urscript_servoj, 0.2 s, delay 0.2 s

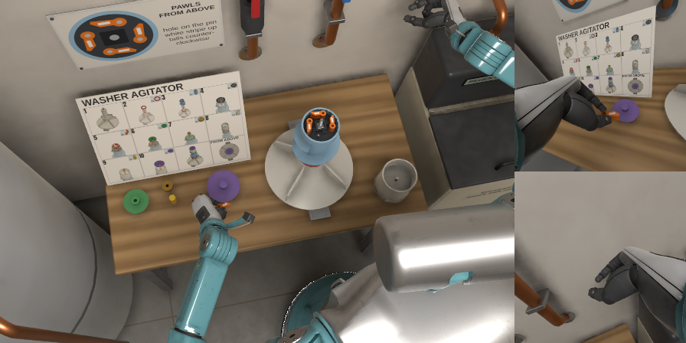R joints 46 72 -23 119 42 -66 114, 569 -378 451, 67 47 -57, 57 -82 0, 7, tips 15 31 124, 15 62 126, 7 44 74. L joints 28 51 -43 120 22 -61 80, 478 206 161, 11 -39 -91, -96 -28 0, 3, tips 15 -33 125, 16 -58 126, 7 -44 70. Torso joints 313. Base. Camera 109 316 1541, 27 -17 -95, -52 -86 0
servoj([0.8035, 1.2651, -0.4001, 2.0802, 0.7397, -1.1436, 1.9820]) # right
rq_move(236) # right
set_thumb([0.015, 0.031, 0.124]) # right
set_index([0.015, 0.062, 0.126]) # right
set_middle([0.007, 0.044, 0.074]) # right
servoj([0.4803, 0.8971, -0.7531, 2.0961, 0.3922, -1.0718, 1.4018]) # left
rq_move(248) # left
set_thumb([0.015, -0.033, 0.125]) # left
set_index([0.016, -0.058, 0.126]) # left
set_middle([0.007, -0.044, 0.070]) # left
set_torso([0.313])
set_base([0.000, 0.000, 0.0000])

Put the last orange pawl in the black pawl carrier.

servoj([0.8048, 1.2664, -0.3988, 2.0802, 0.7427, -1.1433, 1.9808]) # right
rq_move(237) # right
set_index([0.016, 0.062, 0.126]) # right
set_middle([0.007, 0.044, 0.073]) # right
servoj([0.7629, 0.7036, -0.8043, 2.1786, 0.5146, -1.4022, 1.3521]) # left
rq_move(255) # left
set_thumb([0.015, -0.038, 0.124]) # left
set_index([0.016, -0.053, 0.125]) # left
set_middle([0.007, -0.044, 0.069]) # left
